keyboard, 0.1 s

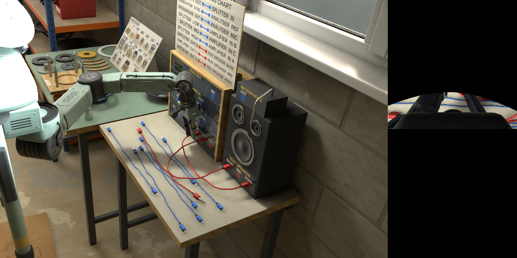R 51 886 1415, 18 98 11, 52 0 -85, 14. Base. Camera 954, 4 52 85, 100 -7 0

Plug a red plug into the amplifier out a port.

> z10
